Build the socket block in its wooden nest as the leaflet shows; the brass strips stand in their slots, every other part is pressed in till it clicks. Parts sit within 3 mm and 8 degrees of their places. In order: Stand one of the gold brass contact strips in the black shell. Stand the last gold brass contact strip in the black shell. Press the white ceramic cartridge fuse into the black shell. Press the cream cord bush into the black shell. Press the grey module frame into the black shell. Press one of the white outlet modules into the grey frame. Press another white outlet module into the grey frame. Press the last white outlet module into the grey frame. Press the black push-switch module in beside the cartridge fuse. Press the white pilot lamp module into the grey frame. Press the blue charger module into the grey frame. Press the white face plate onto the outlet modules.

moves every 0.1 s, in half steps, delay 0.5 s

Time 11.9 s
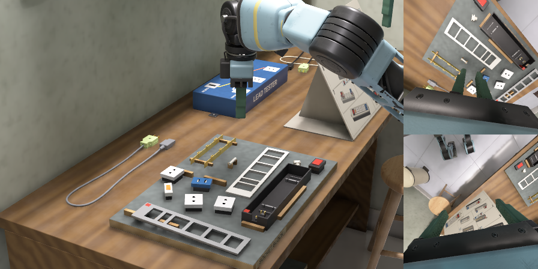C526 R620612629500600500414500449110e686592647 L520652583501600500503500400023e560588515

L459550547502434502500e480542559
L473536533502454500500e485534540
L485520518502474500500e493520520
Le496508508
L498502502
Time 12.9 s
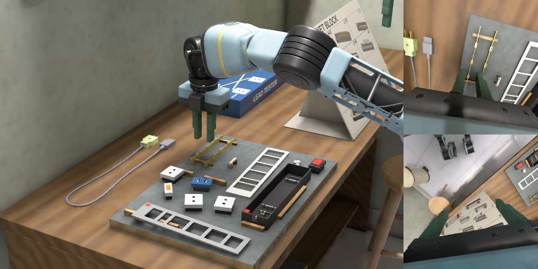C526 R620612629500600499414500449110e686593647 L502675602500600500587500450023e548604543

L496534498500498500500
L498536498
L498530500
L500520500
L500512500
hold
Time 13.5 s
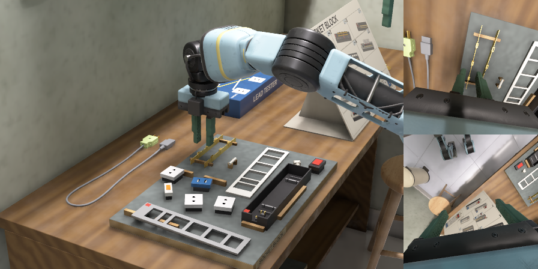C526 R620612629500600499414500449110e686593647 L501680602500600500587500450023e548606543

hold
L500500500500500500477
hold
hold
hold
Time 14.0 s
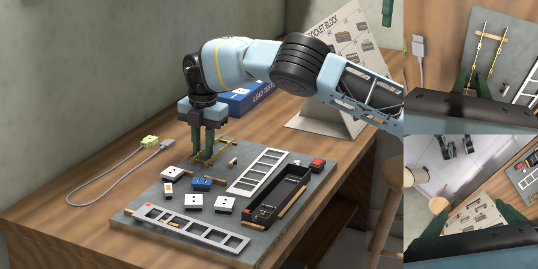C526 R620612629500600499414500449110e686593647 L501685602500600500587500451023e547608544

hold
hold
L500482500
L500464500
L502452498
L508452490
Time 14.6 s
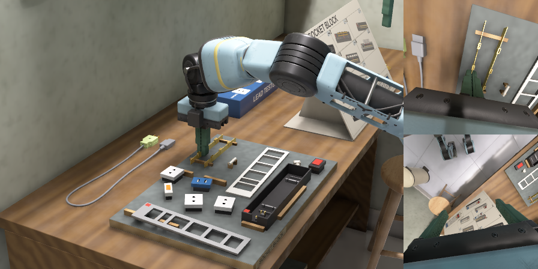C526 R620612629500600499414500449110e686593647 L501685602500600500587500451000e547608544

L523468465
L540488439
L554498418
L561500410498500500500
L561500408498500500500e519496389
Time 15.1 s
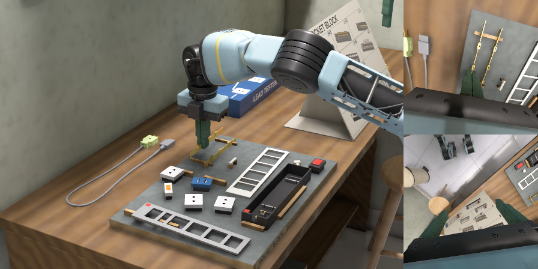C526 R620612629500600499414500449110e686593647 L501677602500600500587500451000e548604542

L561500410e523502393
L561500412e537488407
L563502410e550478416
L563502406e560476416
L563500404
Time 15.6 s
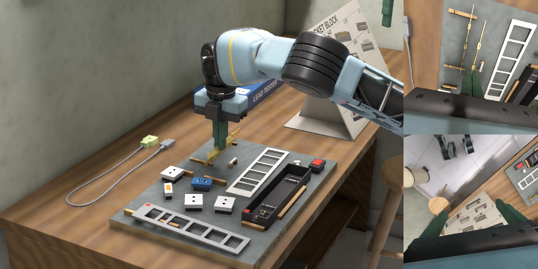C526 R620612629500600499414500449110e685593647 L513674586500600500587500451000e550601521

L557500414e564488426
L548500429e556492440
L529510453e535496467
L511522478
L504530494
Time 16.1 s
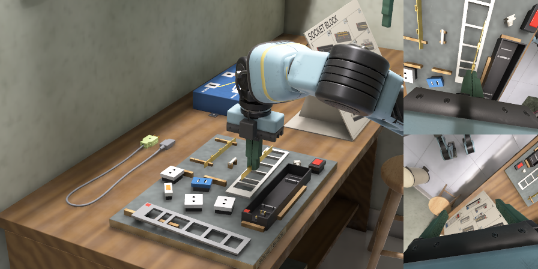C526 R620612629500600499414500449110e686592647 L532675560500600500587500450000e566596490

L500526498
L500516500
L500506500
hold
hold
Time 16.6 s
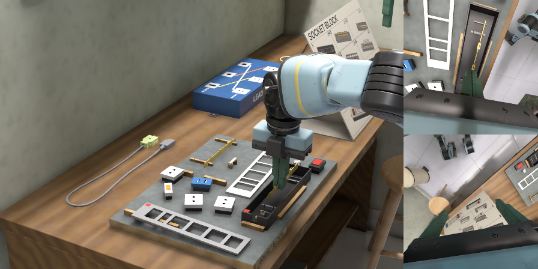C526 R620612629500600499414500449110e686592647 L541678547500600500587500450000e573596482

hold
L502502500
L506504500
L508506500
L504508500
L500508500
L500508500
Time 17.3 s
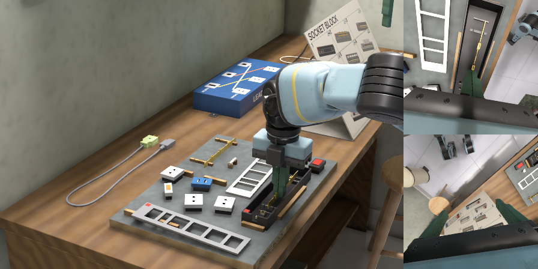C526 R620612629500600499414500449110e686592647 L541681547500600500587500450000e572597483

L500510500
L500512500
L500508500
hold
L500502500498500500500
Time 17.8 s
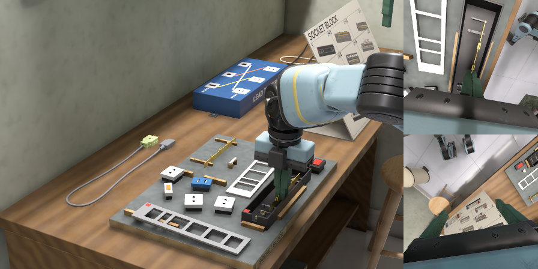C526 R620612629500600499414500449110e686592647 L542682547500600500587500450000e572597483

hold
hold
L500500500498500500510
L500500500498500500508
hold
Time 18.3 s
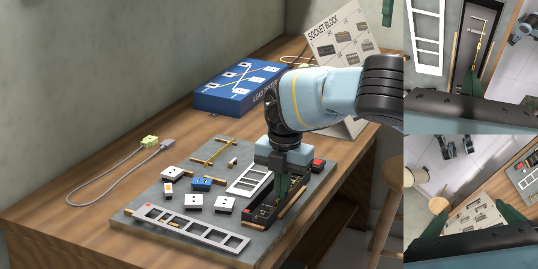C526 R620612629500600499414500449110e686592647 L542684547500600500587500450000e572597483

L500496498
L500482498
L500466500
L498456504
L492456512
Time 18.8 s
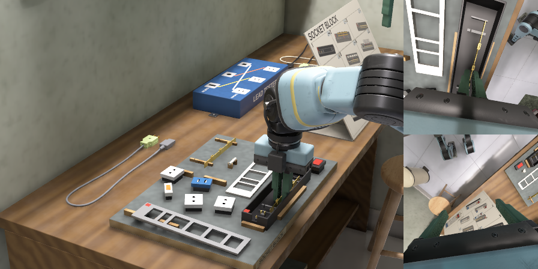C526 R620612629500600499414500449110e686592647 L542684547501600499587499450006e571597483

L477474537
L462492563502500500517
L450502579
L445504588
L445502588e434534576
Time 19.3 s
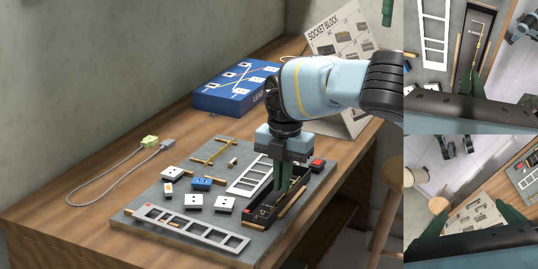C526 R620612629500600499414500449110e686592647 L541675548500600499587499450006e573595483

L448502584e448524578
L446502584
L445500588
L445500592502502502500
L447502590e483504603
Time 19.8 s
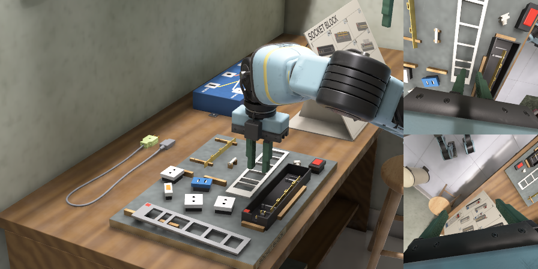C526 R620612629500600500414500449110e686592647 L530675566501600499587499450023e560600495

L454502575e489508586
L471502549e494506556
L487500526
hold
hold
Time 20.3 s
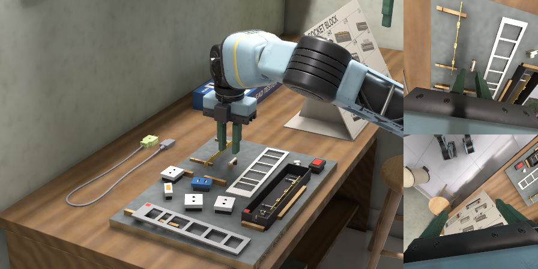C526 R620612629500600500414500449110e686592647 L513675591500600499587499450023e549602525

hold
L498512500
L498526500
L500536500
L500536500
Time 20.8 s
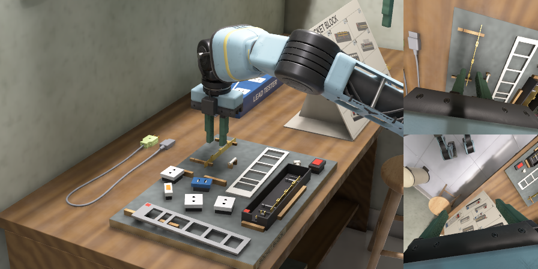C526 R620612629500600499414500449110e686592647 L509675597500600500587500450023e548603533

L500530500
L500522500
L500512500
hold
hold
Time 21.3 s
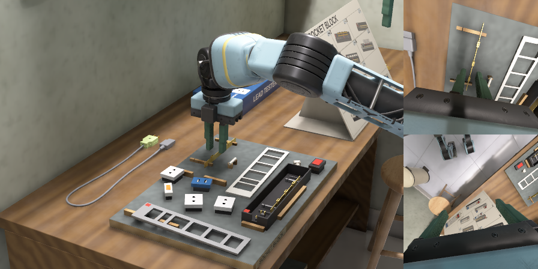C526 R620612629500600499414500449110e686592647 L509681598500600500587500450023e547605534

L500500500500500500477
hold
hold
hold
hold
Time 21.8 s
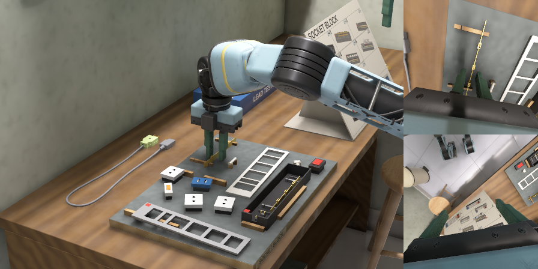C526 R620612629500600499414500449110e686592647 L509685597500600500587500450023e546606534

hold
L500484500
L500466498
L502452496
L508452488
L519466465
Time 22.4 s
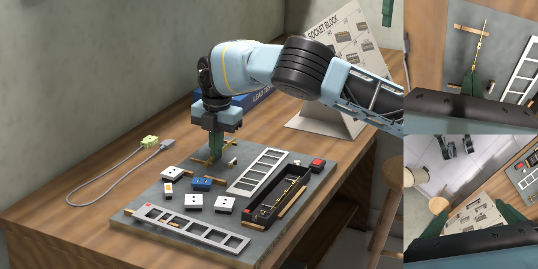C526 R620612629500600499414500449110e686592647 L509685597500600500587500450000e546606534

L534488437
L545500415
L551500404
L549500412e511542392
L544502427e517532413
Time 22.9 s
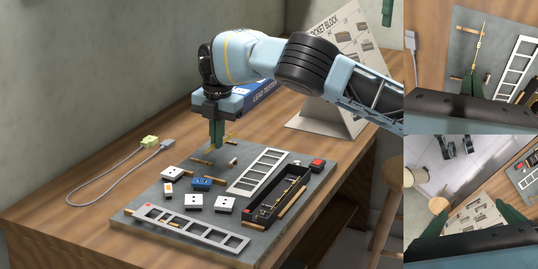C526 R620612629500600499414500449110e686592647 L509676596500600500587500450001e548603532

L542502429e532498431
L544500425e552460438
L548500419e564452438
L544500419
L538500429
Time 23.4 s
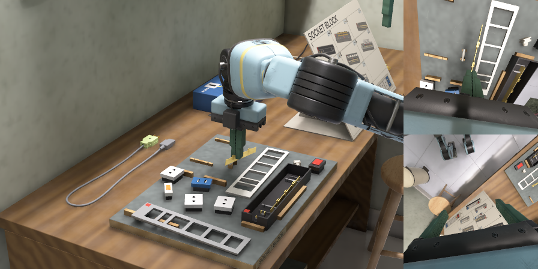C526 R620612629500600499414500449110e686592647 L521675576499600501587501450000e551608505

L527508451
L519522473
L515534482
L514538486
L510528490494502496500
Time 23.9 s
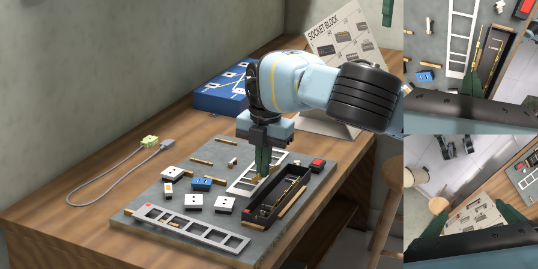C526 R620612629500600499414500449110e686593647 L534675556500600501586501450000e565602487

hold
hold
hold
L510512492
L508500492
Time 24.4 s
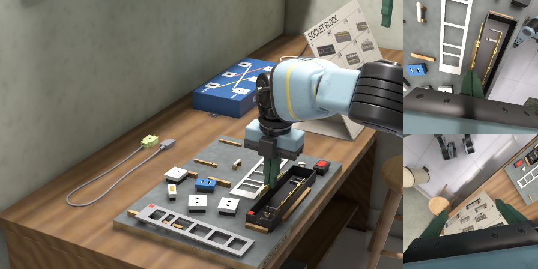C526 R620612629500600499414500449110e685592647 L536677551498600503587504451000e570600482

L508490492
L508484492
L514490486
L519500481496504498500
L517514481
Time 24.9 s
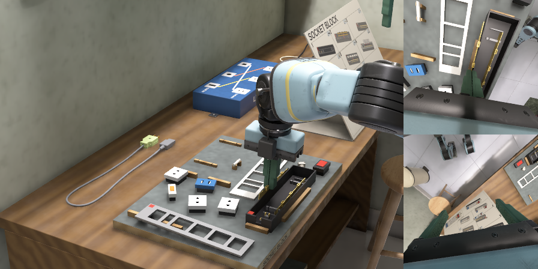C526 R620612629500600499414500449110e686593647 L536678551498600503587503451000e570600482

L516528484
L514536486
L510532492
L508522494
L508520494
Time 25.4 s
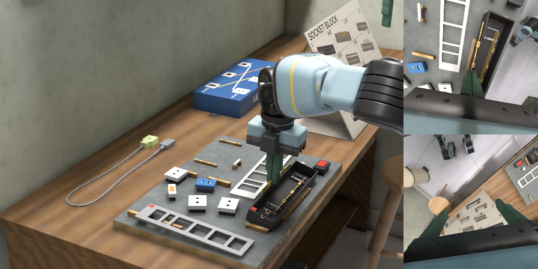C526 R620612629500600499414500449110e686592647 L538674549497600503586504450000e573599481

hold
hold
L504512498
L500504500
L496496500498502496500
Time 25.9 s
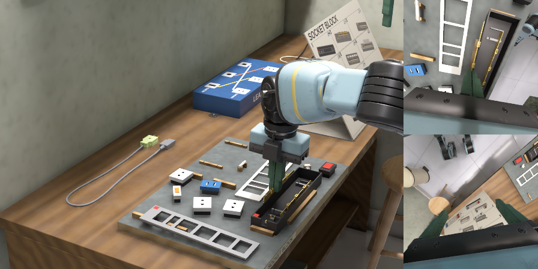C526 R620612629500600499414500449110e686592647 L539678548498600502586503449000e572599481

L494486500502502496500
L494478498506502494500
L496476496508502494500
L496484496
hold
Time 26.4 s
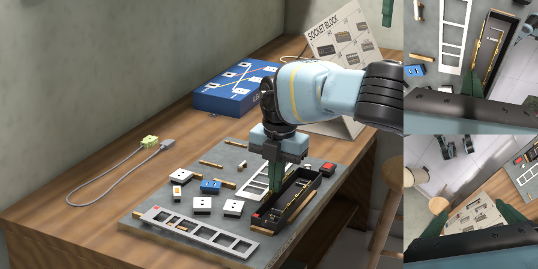C526 R620612629500600499414500449110e686593647 L539678548500600501586501449000e571600481

hold
hold
L508502496
L516502492
L522502487498500502500
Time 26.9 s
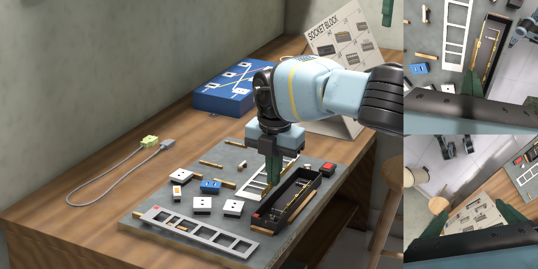C526 R620612629500600499414500449110e686592647 L537674547503600506585500448000e573600479

L522506487
L514514492
L506524498
L502526500
L500522500
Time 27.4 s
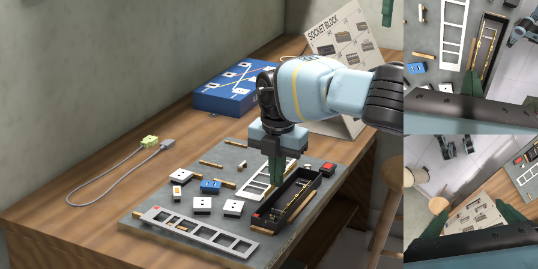C526 R620612629500600499414500449110e686592647 L540674546503600505585500448000e574600478

L500512500
hold
hold
hold
L500502500
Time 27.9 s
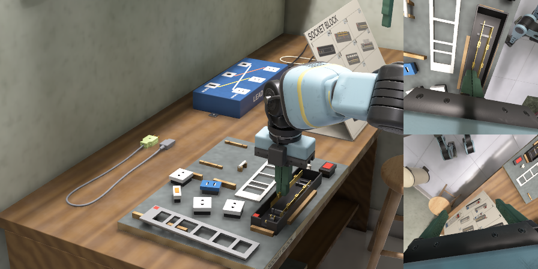C526 R620612629500600499414500449110e686592647 L542679545503600505585500448000e575599478

L500506500500500498500
L500510500
L500510500
L500508500
L500508498
L500512500
L500512500
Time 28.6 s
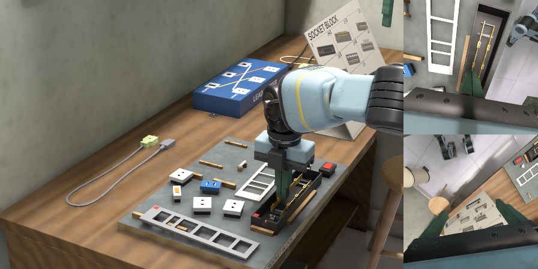C526 R620612629500600499414500449110e686592647 L542681545503600505585499448000e575600478

hold
L500500500
hold
hold
hold
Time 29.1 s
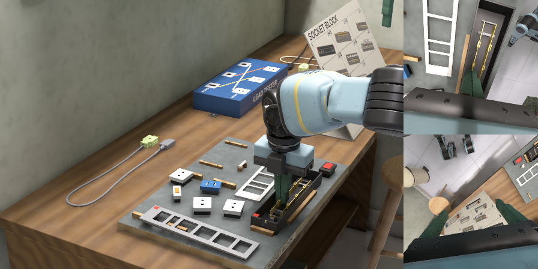C526 R620612629500600499414500449110e686592647 L542683545504600505585499448000e574600478

hold
hold
L500500500500500500510
L500500500500500500508
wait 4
L500498500
L500484500
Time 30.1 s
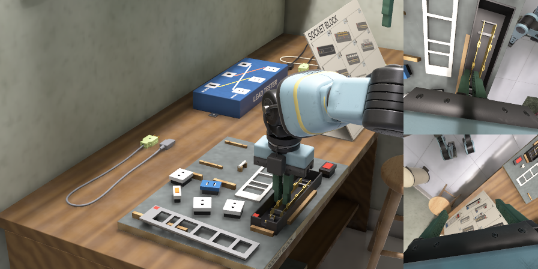C526 R620612629500600499414500449110e686592647 L542683545503600505585499448006e574600478

L500470500
L500458502
L496456510502500498500
L485472530508500496500
L476492555514500492512
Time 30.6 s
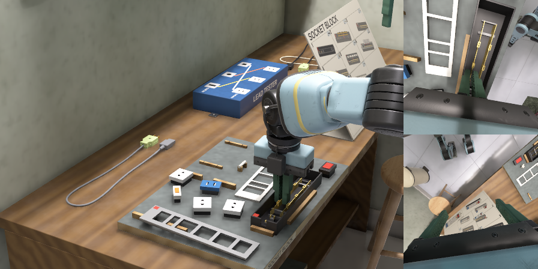C526 R620612629500600499414500449110e686592647 L542683545504600505585499448006e574600478

L466504579518500487500
L461506593522500487500
L457504597524500487500
L459502593522500487500e431582542
L466502575518500489500e445580536
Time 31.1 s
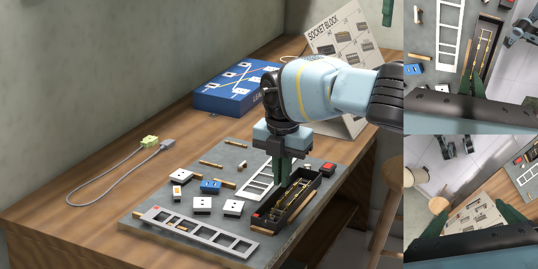C526 R620612629500600499414500449110e686592647 L541674548505600507585500448006e574600478

L476502555514500494500
L481500547512500496500
L483502541510500496500
L485502530508500496500
L491502520506500498500e492510512
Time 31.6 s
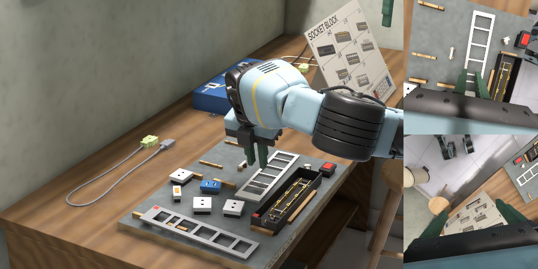C526 R620612629500600500414500449110e686592647 L529675573517595527585499448018e553620490

L496498510e496506506
Le500502500
hold
hold
L498508498500502498500
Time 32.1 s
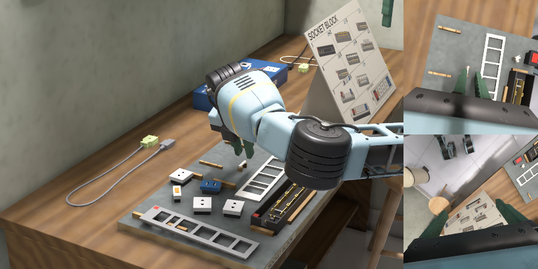C526 R620612629500600499414500449110e686592647 L525675583522591535585500448018e548630495

L496518496500504498500
L498526500500504500500
L500530504
L502524506500502500500
L504516504
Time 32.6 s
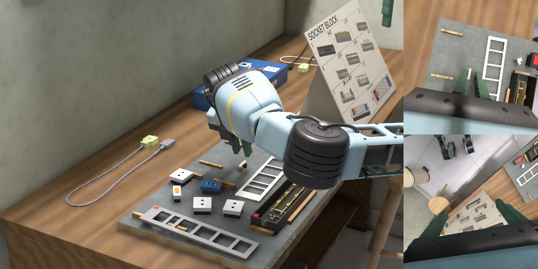C526 R620612629500600499414500449110e685593647 L524675584522591536585500448018e548630496

L502508504
hold
L500500500
L500500500500500500482
L500500500
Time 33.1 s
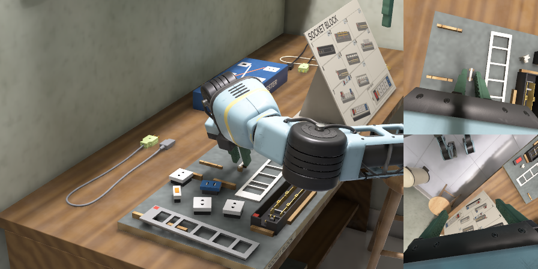C526 R620612629500600499414500449110e685593647 L524682585523591535584500445018e547631497

hold
hold
hold
hold
hold
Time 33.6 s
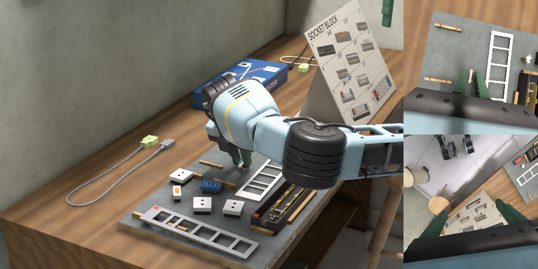C526 R620612629500600499414500449110e685593647 L524683585523591535584500445018e547631497

hold
hold
hold
L498482500
L500462500
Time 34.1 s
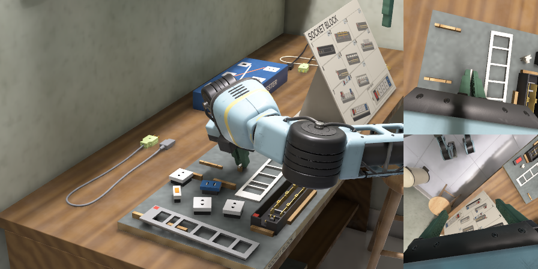C526 R620612629500600499414500449110e685593647 L524682585524591535584499445005e547631497

L502456490
L505462480e500542488
L507478474e494604492
L505494466e498630502
L503504460e506608502
L505504460498498500500e510568498
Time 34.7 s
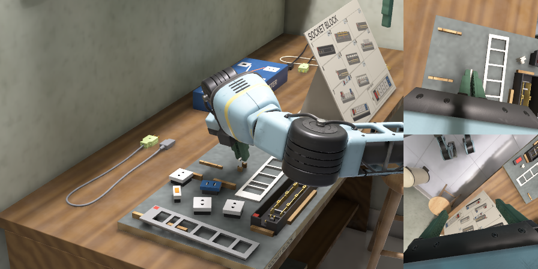C526 R620612629500600499414500449110e686593647 L524677585523591535584500445005e547630497

L507504462e512552496
L509502452
L514502424e528566483
L517502401e539556463
L515502400498498498500e542522443
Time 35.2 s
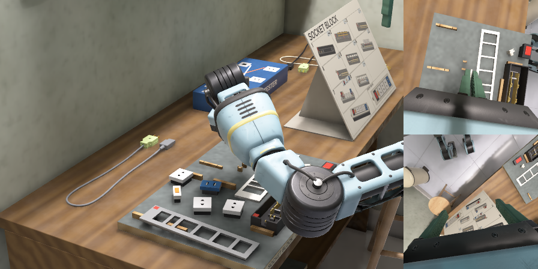C526 R620612629500600499414500449110e686592647 L526673577523590536584500446005e547653496

L515502412e542494433
L515502412498500500500e548486429
L515500408e556486426
L515500408500500500500e558480430
L514500418e552480442
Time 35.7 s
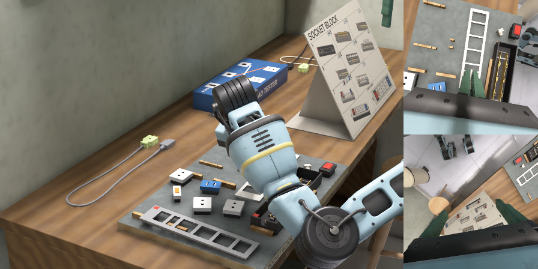C526 R620612629500600499414500449110e686593647 L529673558523590537585501447005e554669492

L510504438498500500500e543484457
L505514468e527488473
L502524490e520496483
L500528498e516498488
L500524500e512494490
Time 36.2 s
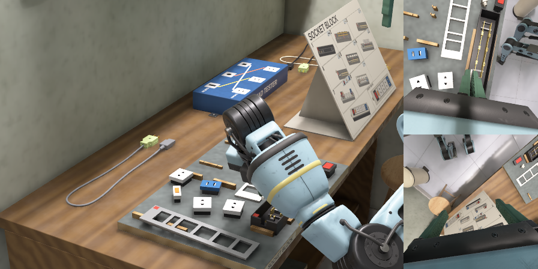C526 R620612629500600499414500449110e686592647 L534673531522590537585500448005e571666470

L500512500
hold
hold
L500504502500498498500
L500506502e504490494
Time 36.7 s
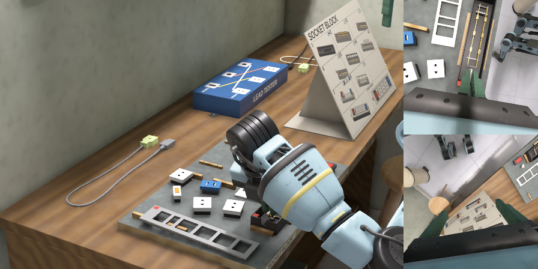C526 R620612629500600499414500449110e686592647 L534678527522591536585500448005e576664466

L500508500e504480492
L500510500498500498500e504482492
L500512500e504488494
L500514500500500500500e506490494
L500512500e508488492
L500514500e506488494
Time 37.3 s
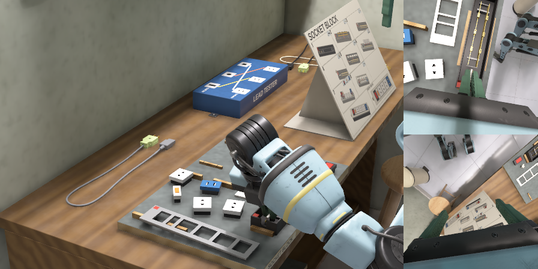C526 R620612629500600499414500449110e686593647 L535680527523591536586499448005e577662464

hold
hold
hold
L500516500
L500520500
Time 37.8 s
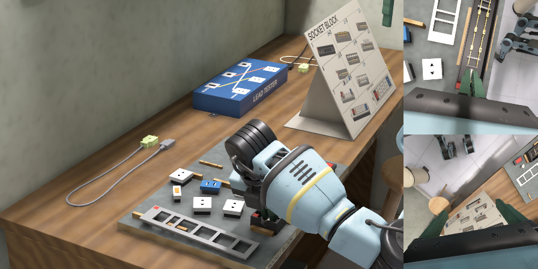C526 R620612629500600499414500449110e685592647 L535682527523590536586499448005e578659463

hold
hold
L500510500496500500510e500490498
L500502500496500500506e500484496
L500500500
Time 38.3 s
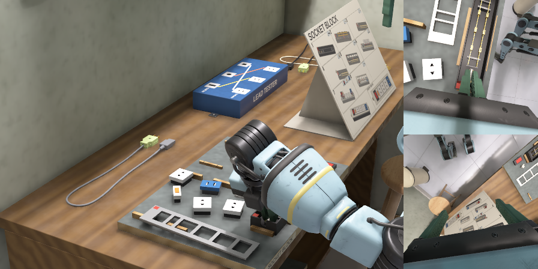C526 R620612629500600499414500449110e686592647 L535682527523590536586499448005e578658463

L500494502
L502480500e496484500
L502466502e494466498
L504460508498504500500e490464498
L511466520496510502500e480476509
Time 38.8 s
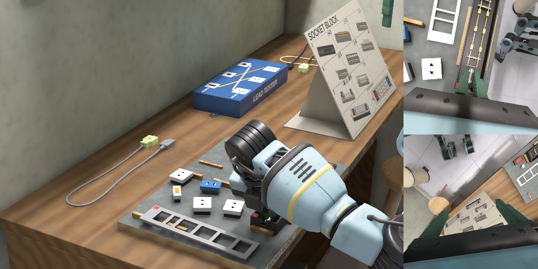C526 R620612629500600499414500449110e686593647 L534683527523591535586498448011e579657462

L525482545492524506500e469482521
L540496569488540512513
L549502585484548514500
L551502593484550516500
L553504596487552518500
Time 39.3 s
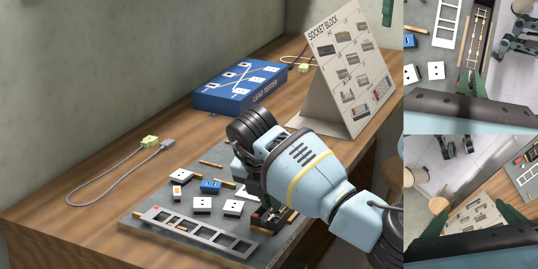C526 R620612629500600499414500449110e686592647 L536674529524591533584498445011e576650463

L551502595491552520500
L549502595493552520500
L549502597495552520500
L547502593497548520500
L540504581499542518500
